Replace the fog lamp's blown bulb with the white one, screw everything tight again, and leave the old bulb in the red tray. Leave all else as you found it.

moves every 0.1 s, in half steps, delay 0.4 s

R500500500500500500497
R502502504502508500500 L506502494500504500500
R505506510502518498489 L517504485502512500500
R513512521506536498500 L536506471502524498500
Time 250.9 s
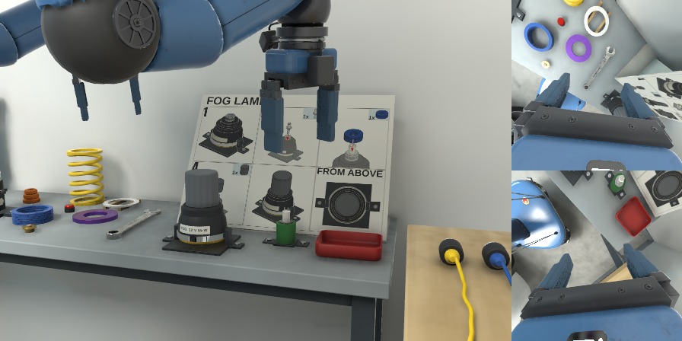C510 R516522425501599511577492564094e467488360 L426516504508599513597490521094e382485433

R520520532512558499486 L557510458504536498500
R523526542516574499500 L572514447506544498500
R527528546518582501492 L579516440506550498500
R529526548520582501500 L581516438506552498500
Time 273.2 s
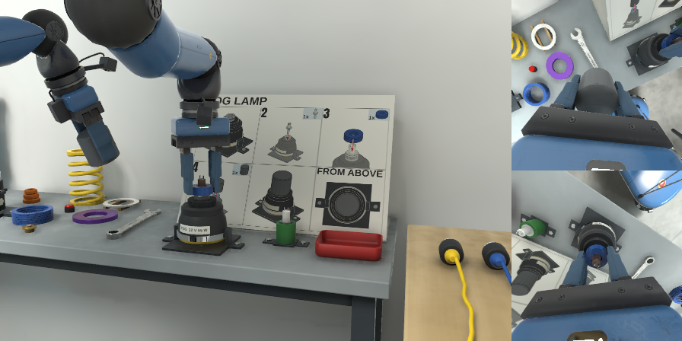C510 R475548467500600500411500454038e461478389 L428532479527591532561509422059e360490401

R500500498500390498500
R500500498500390498500
R500500500500390500500
R500500500500392500500
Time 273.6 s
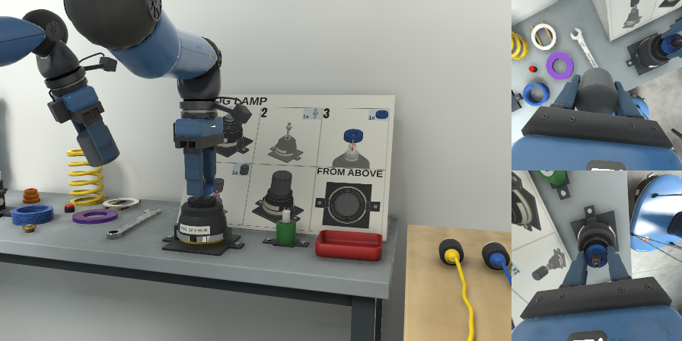C510 R475548467500600500485500401038e461478388 L428532479527591532561509422059e360490401

R500500500500390498500
R500500500500398498513
R500500500500436500500
hold
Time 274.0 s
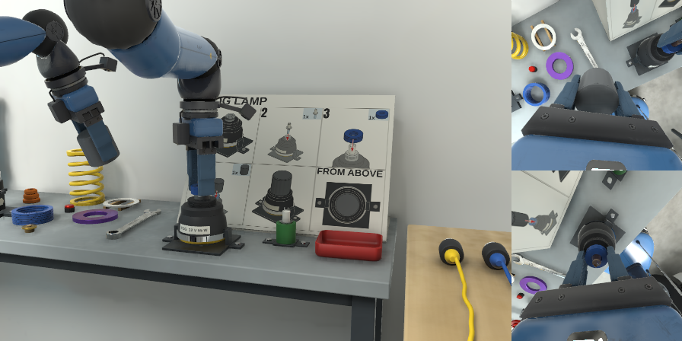C510 R475548466500600500555500416038e461478388 L428532479527591532561509421059e360490401

hold
R500498500500508498500
R500498500500546498500
R500500500500588500500
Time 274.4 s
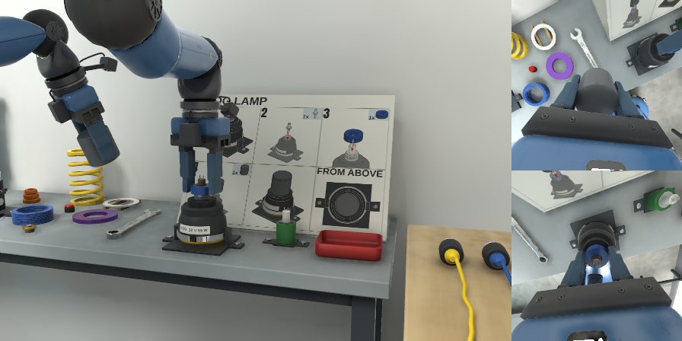C510 R475548466500600500592500461049e462478388 L428532479527591532561509421059e360490401

R500500500500606500500
R502498500500608500500
R500498500500610500500
R500500500500610500500
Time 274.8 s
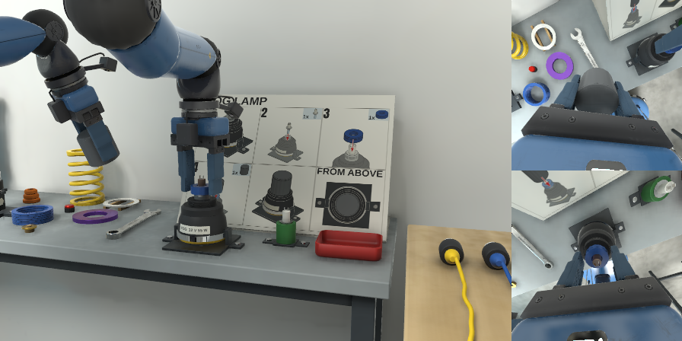C510 R475548466500600500580500440051e461478388 L428532479527591532561509422059e360490401

R500500500500610500500
R500498500502610500500
R500498500502608500500
R500500500500608500500
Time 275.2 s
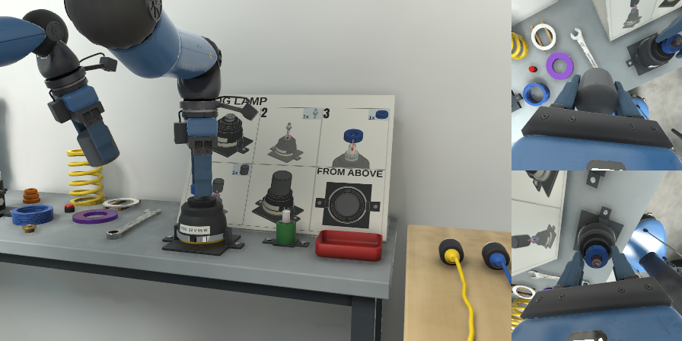C510 R476548466500600500510500400051e461478388 L428532479527591532561509422059e360490401

R500500500500610500500
R500500500500610500500
R500500500500610500500
R500500500500610500500
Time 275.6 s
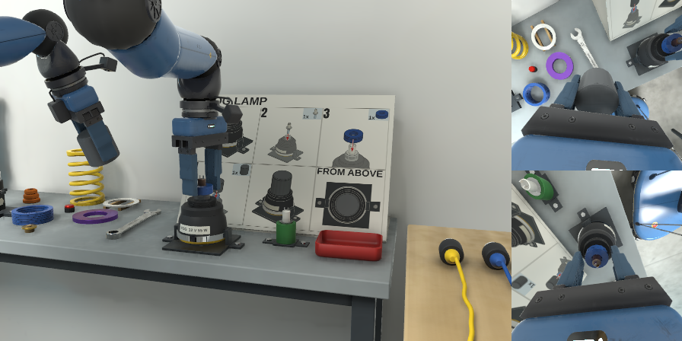C510 R476548467500600501433501425051e461478388 L428532479527591532561509422059e360490401

R500500500500610500500
R500498500500610500500
R500498500502608500500
R500500500502600500500
